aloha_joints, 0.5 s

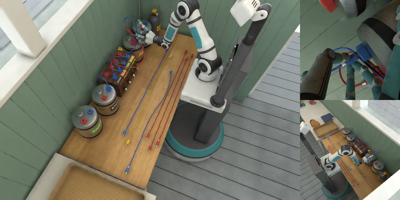R joints 27 36 128 -22 -70 -85, 652 -204 231, 99 -11 -9, 11 99 -1, 10, tips 0 -14 145, 112 -36 129, 5 11 144, -6 11 146, -101 -33 139. Torso joints 667. Base. Camera 65 958 1395, 20 -47 -86, -92 -38 0
[0.476, 0.636, 2.238, -0.387, -1.230, -1.478, 0.07, 0.000, -0.014, 0.145, 0.112, -0.036, 0.129, 0.005, 0.011, 0.144, -0.006, 0.011, 0.146, -0.101, -0.033, 0.139, 0.667, 0.000, 0.000, 0.000]

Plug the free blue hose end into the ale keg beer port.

[0.478, 0.650, 2.236, -0.389, -1.244, -1.466, 0.00, 0.000, -0.012, 0.138, 0.111, -0.036, 0.129, 0.006, 0.010, 0.140, -0.006, 0.009, 0.141, -0.102, -0.034, 0.139, 0.667, 0.000, 0.000, 0.000]
